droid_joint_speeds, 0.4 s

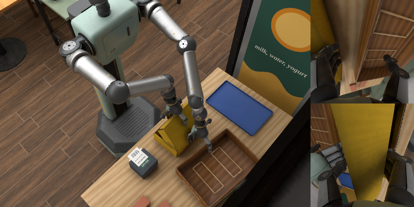R joints 99 6 -119 96 -61 -15 -3, 556 2 158, 34 1 -94, -94 -3 -34, 71, tips 0 -41 145, 23 47 147, 0 47 147, -23 47 147. L joints 86 -2 -125 46 -43 13 -31, 721 -3 100, 27 -17 -95, 96 0 27, 110, tips 0 65 145, 23 -63 147, 0 -63 146, -23 -63 147. Torso joints 795. Base. Camera 1070 -594 1646, -40 34 -85, 71 70 -5

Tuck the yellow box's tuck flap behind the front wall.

[-0.03, -0.02, -0.04, -0.02, 0.03, -0.11, 0.00, 0.72, 0.000, 0.023, -0.004, 0.000, -0.023, -0.003, 0.000, -0.023, -0.003, 0.000, -0.025, -0.003, 0.00, 0.00, 0.00, -0.01, 0.00, 0.00, 0.00, 0.12, 0.000, 0.000, 0.000, 0.000, 0.000, -0.003, 0.000, 0.000, 0.000, 0.000, 0.000, 0.000, 0.000, 0.000, 0.000, 0.000]
